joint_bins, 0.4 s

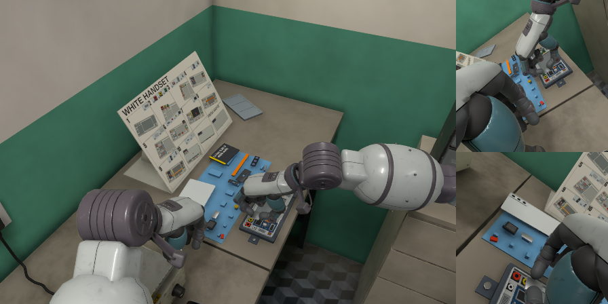R joints 14 60 5 124 43 -64 29, 590 -431 31, 7 0 -100, 100 3 7, 3, tips 24 41 133, 27 74 136, 9 55 81. L joints 81 11 -52 98 70 -85 -20, 641 -190 154, 0 0 -100, -2 100 0, 30, tips 21 -33 153, 30 -83 155, 6 -83 154. Torso joints 464. Base. Camera 368 145 786, 35 -66 -66, -88 -47 0

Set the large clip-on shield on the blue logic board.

126 122 127 131 114 120 142 0 128 128 128 128 128 128 128 128 128 128 128 128 128 128 128 128 65 128 128 128 128 128 128 128 128 128 128 128 128 128
